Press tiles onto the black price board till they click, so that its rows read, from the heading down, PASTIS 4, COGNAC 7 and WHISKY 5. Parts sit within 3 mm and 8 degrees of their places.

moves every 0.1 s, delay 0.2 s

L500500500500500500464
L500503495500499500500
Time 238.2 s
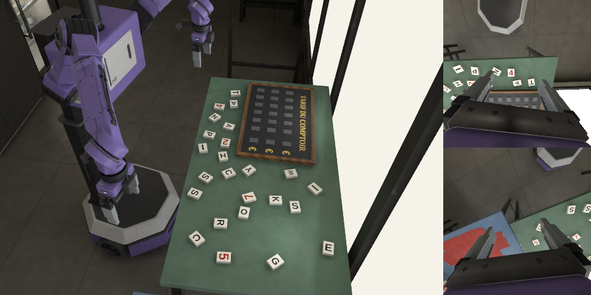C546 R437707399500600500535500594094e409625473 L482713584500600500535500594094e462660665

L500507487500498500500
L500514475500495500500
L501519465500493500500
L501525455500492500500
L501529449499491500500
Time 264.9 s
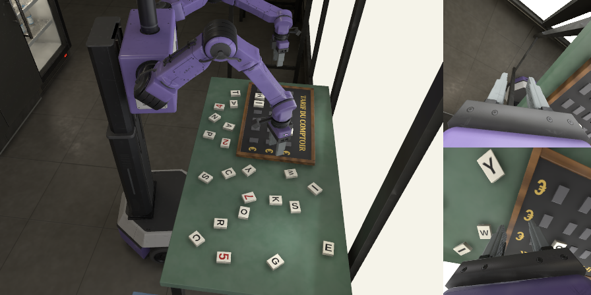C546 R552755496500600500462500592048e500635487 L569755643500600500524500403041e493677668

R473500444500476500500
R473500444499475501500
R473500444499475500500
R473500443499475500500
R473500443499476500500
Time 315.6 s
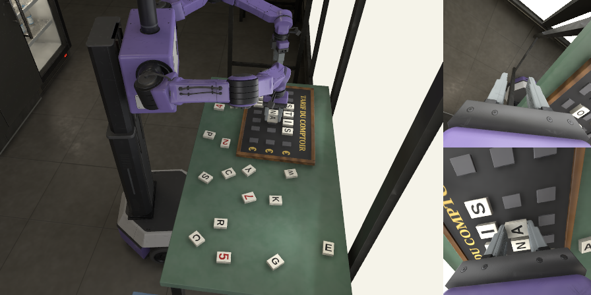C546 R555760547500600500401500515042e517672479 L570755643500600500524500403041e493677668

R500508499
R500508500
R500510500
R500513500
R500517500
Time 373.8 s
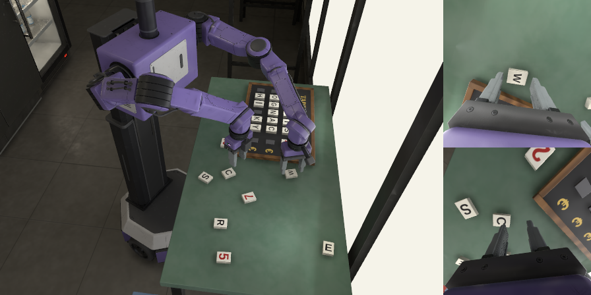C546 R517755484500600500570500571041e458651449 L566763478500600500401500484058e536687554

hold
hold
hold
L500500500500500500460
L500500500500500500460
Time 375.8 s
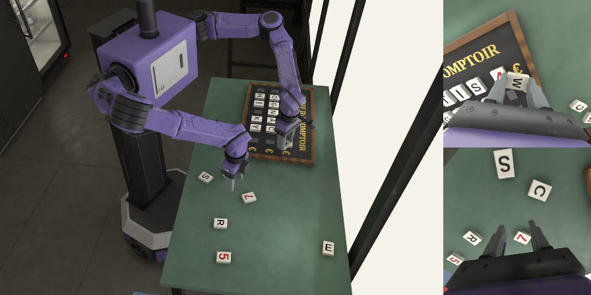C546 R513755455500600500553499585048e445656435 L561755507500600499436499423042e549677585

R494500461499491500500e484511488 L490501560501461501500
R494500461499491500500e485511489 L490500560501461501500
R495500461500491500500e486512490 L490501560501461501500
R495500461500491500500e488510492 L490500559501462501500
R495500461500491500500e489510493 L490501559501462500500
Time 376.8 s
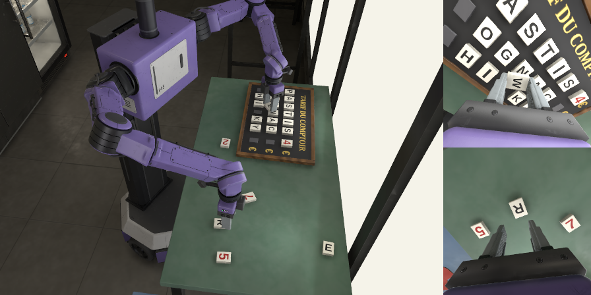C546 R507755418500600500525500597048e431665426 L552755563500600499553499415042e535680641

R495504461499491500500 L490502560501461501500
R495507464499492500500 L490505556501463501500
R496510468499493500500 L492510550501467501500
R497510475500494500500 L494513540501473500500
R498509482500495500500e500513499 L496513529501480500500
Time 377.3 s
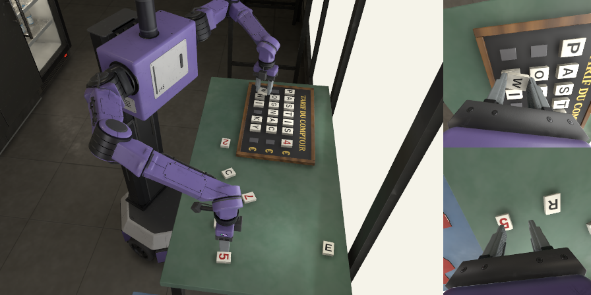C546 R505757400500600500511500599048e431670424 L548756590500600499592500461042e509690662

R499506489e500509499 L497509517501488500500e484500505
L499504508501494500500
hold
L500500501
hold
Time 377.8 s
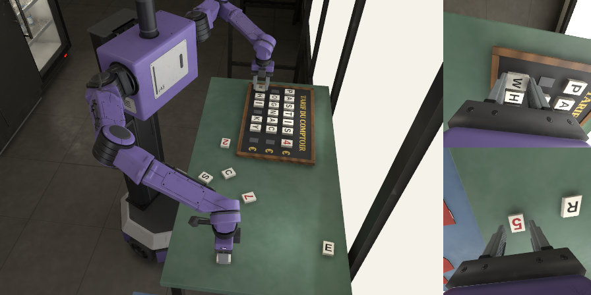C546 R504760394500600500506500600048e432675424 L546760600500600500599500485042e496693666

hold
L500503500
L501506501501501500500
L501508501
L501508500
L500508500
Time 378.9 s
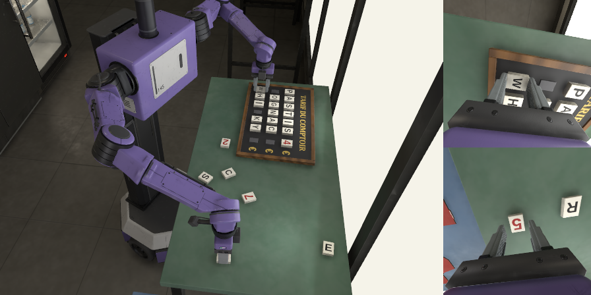C546 R504760394500600500506500600048e432675424 L547763600500600501599500484042e497692666

hold
hold
hold
R503509500499500500500 L499508500
R502517500 L498501500
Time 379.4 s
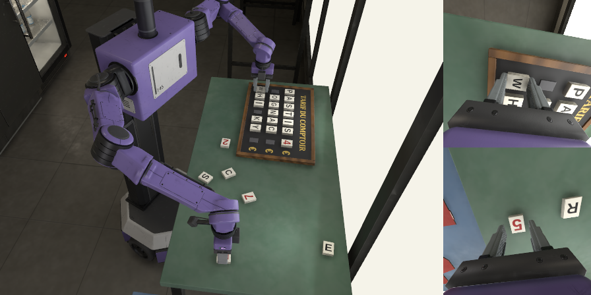C546 R503760394500600500506500600048e432675424 L547763600502600501599498484043e497692666

R501520500 L498498500
R500514500
R499507500
hold
R500501500
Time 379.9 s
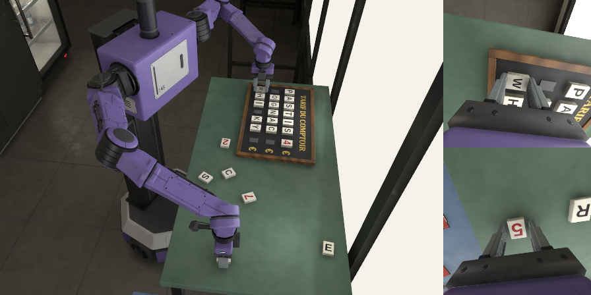C546 R504767394500600500506500600048e433677424 L547763600502600501599499484042e496693666

hold
hold
R499500500500501500460 L498498500500500502510
R499500500500501500460 L498498500500500502509
R499500500500500500468
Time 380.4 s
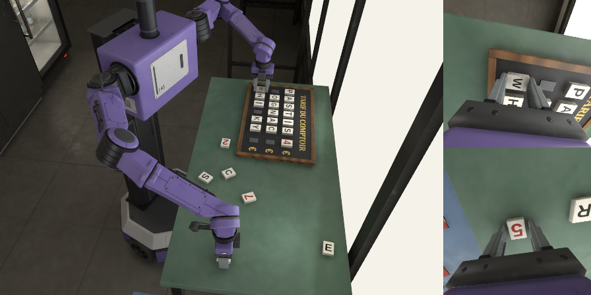C546 R504767394500600499506501600045e433678424 L547763600501600501599499484045e496693666

L501500500
R500499500 L501499500
R500492500 L500492500499500500500
R500484501 L499485500
R501480507 L499486500
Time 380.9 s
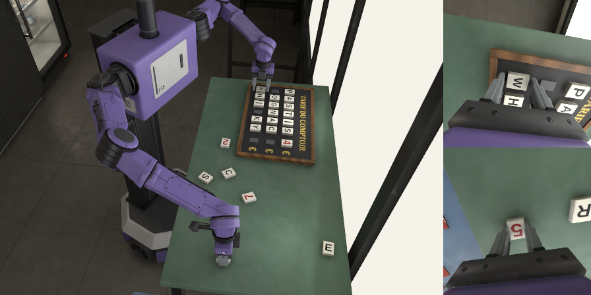C546 R504767394500600499506501600032e433677424 L547763600500600501599500484051e497693666

R503481515 L500491500
R506482526500501500500 L501495500
R509482536e496487501 L501495500
R511486548501501500500 L500494500
R513492556501501500500 L499493500
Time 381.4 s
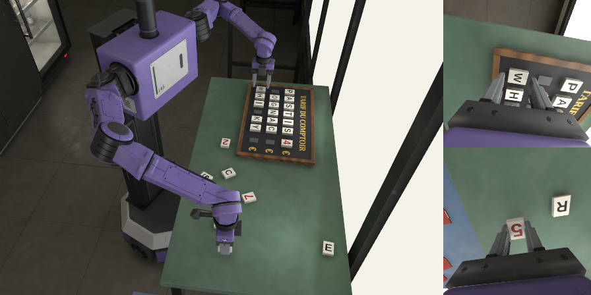C546 R505758400500600499507501600032e431672424 L547758600500600500599500484051e495693666

R514497560 L500493500
R514500560500501500500e515489508 L500494500
R514501560e517491509 L500494500
R514500560501502500500e521492511 L500494500
R514500560e524491514 L500495500
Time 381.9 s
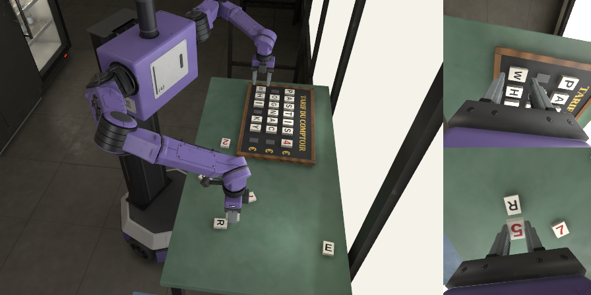C546 R512755427500600499509501600032e434665427 L546754600500600500599500484051e495693666

R513500561e526492516
R514500561500501500500e528492519 L500499500
R514500560e529493521
R514500560500501500500e530494524
R514500560501501500500e530495526
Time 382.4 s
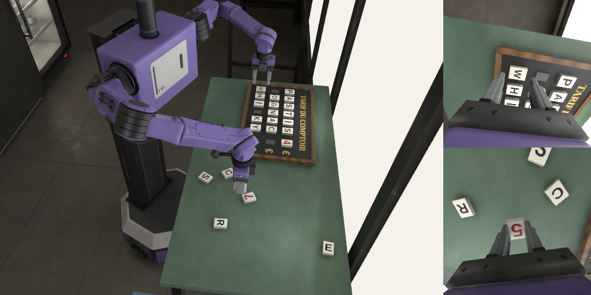C546 R519755455500600499511501599032e446661434 L546753600500600500599500484051e495693666

R514500560501502500500e530496528
R514500560e529498530
R514500560e528499533
R514500560500501499500e527501535
R514500560e526502537
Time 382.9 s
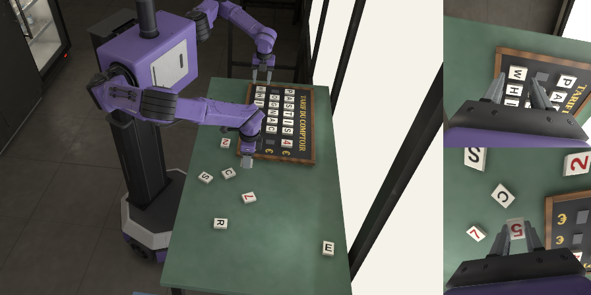C546 R526755484500600499513501599032e461659447 L546753600500600500599500484051e495692666

R513502559e525505538
R512507554501501500500e522509536
R510511545e519512533
R508512533e513512524
R505510522500501499500e509510517
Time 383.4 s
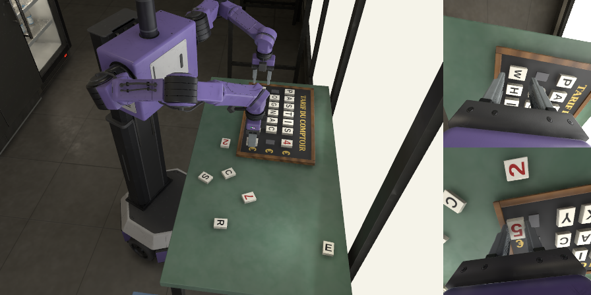C546 R532757511500600499515501599032e473661464 L546753600500600500599500484051e495692666

R503506511e505506509
hold
hold
hold
hold
hold
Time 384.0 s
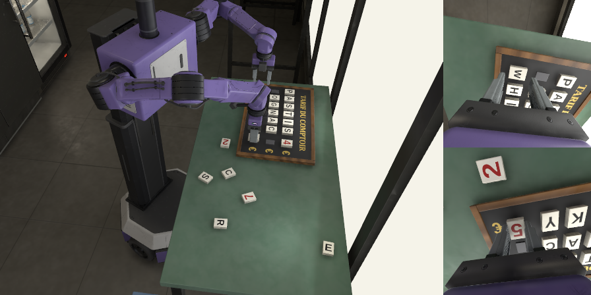C546 R534760519500600499516500599032e477665472 L546753600500600500599500484051e495693666

R500503500
R500506499
R500508499500500501500
R500508499
R500508500
R500509500
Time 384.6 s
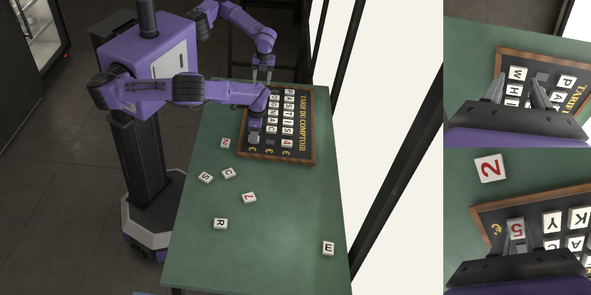C546 R534763519500600500516501599032e478666472 L546753600500600500599500484051e495693666

R499513500
R499517500500500500500
R499518500
hold
hold
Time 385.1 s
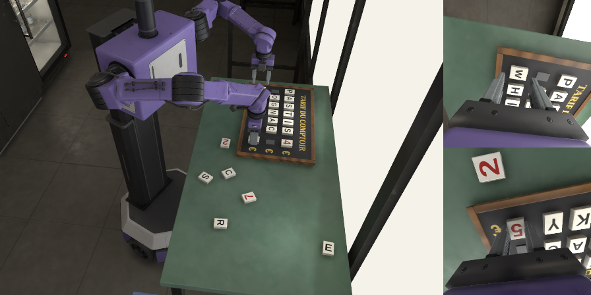C546 R534763519501600499516501599032e478667473 L546753600500600500599500484051e495692666

hold
R499508500
R499501500
R499498500
hold
hold
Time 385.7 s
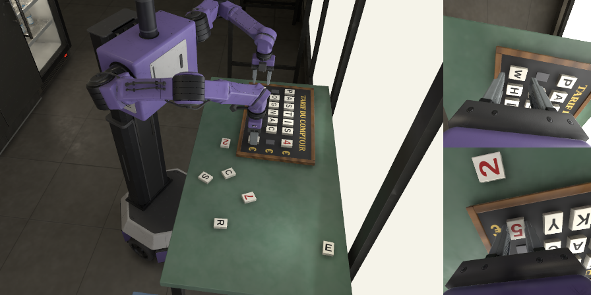C546 R534763519501600499516501599032e478666473 L547753600500600500599500484051e495693666

hold
hold
R499498500500500501510
R499498500500500501509
hold
R500500500
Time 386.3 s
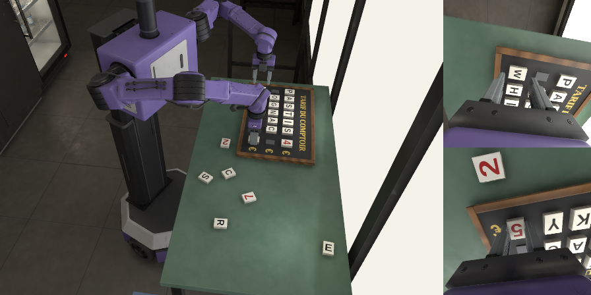C546 R534763519501600499516501599042e478666473 L547753600500600500599500484051e495693666

R500499500
R500492500
R499485499e496494494
R499484492501498500500
R498488482501496500500
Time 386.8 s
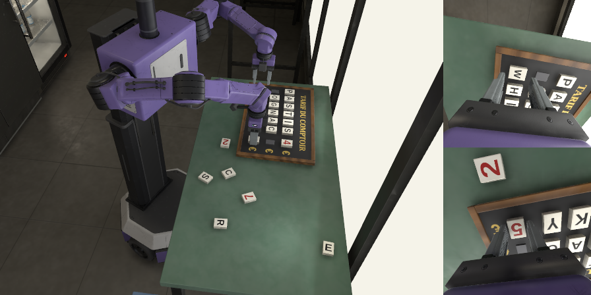C546 R534762519500600499516501599041e478665473 L547753600500600500599500484051e495693666

R497490469500494500500
R495492459500492500507
R494494450500490500500e482496465
R493497445500489500500e480502462
R493500442500489500500e478504462
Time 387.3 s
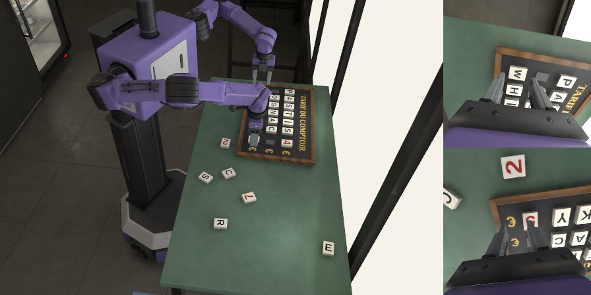C546 R533756509500600500509500600043e473662464 L547753600500600500599500484051e495693666

R493501441500489500500e477505465
R494500440499488500500e476506467
R493500441499488500500e476508470
R493501441500489500500e477509473
R493503442500489501500e477510476
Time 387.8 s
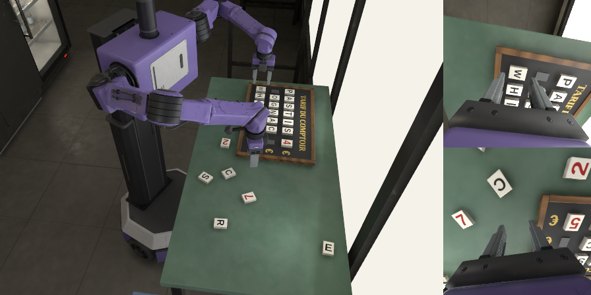C546 R530755482500600500490500599048e463663447 L546753600500600500599500484051e495693666

R494507448500490500500e481512480
R495511456499491500500e486513485
R496512467499493500500
R498510478499495500500
R499506489
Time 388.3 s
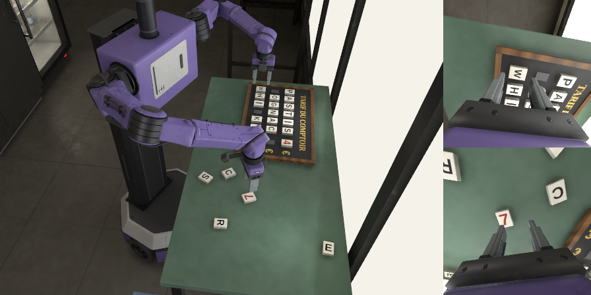C546 R526758456500600501473500596048e452668436 L546753600500600500599500484051e495693666

R500503496
hold
hold
hold
R500508500
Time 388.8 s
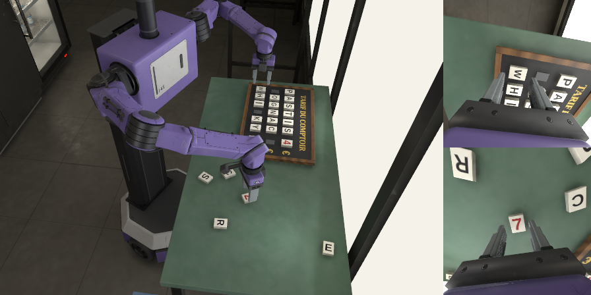C546 R526760450500600500468500595048e451670434 L546753600500600500599500484051e495693666

R500516501
R500519501
R500514500
R500508499
hold
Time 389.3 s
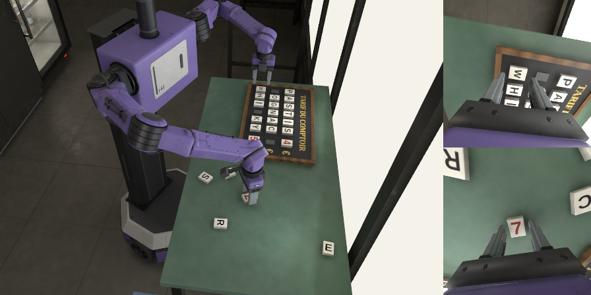C546 R526766451500600500468500595048e452673435 L546753600500600500599500484051e495693666

hold
hold
R500500500500500500460
R500500500500500500460
R500500500500500500464
hold
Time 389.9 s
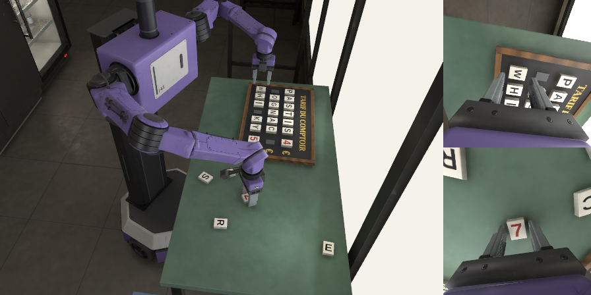C546 R526767450500600500468500595036e453674435 L546753600500600500599500484051e495693666

R500495500
R500487500
R500482502500496500500e496494498
R501484507500490500500
R504486513500482500500
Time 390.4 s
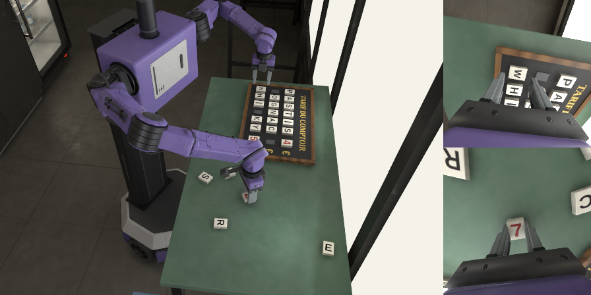C546 R526764450500600500468500595032e453672435 L547753600500600500599500484051e495693666

R507484519500474500500
R510484526500466500500e508500506
R512486532500461500500e513504509
R513491537500458500500e517507512
R514495538500457500500e517509513
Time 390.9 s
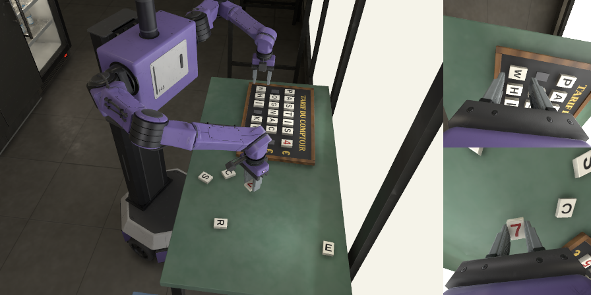C546 R529757459500600500434500575032e453671436 L546753600500600500599500484051e495693666

R514499540500456500500e519512515
R514500540500456500500
R514500539500457500500
R514500539501457500500
R514500539500457500500e518513521
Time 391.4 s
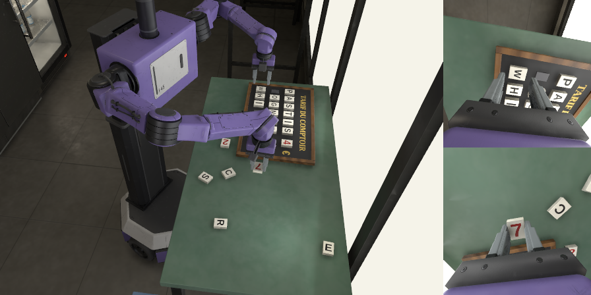C546 R536755477500600500401500514032e462675442 L546753600500600500599500484051e495693666

R514500539500456499500e518514522
R514500539500456499500e517516523
R514500539501456499500
R514501539501457500500
R514504539500457500500
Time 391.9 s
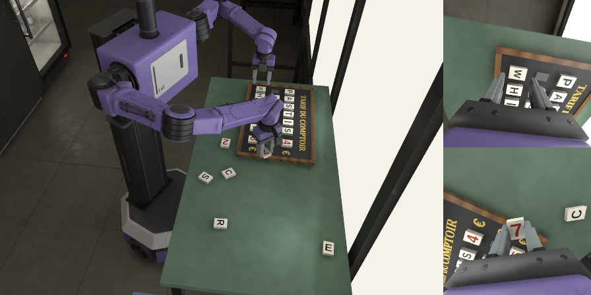C546 R543755496500600500416500445032e471681453 L546753600500600500599500484051e495693666

R512507536500459499500e514516530
R511510532500463499500e511518528
R509511524500470499500e506516522
R506510517500477499500
R504506510500486499500
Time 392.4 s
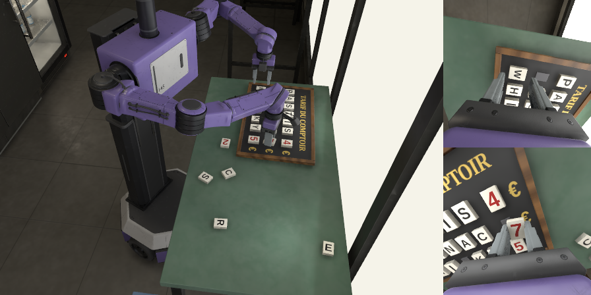C546 R549758513499600500468500405032e478688467 L546753600500600500599500484051e495692666

R501504505500493500500
hold
R500500500
hold
hold
R499503500
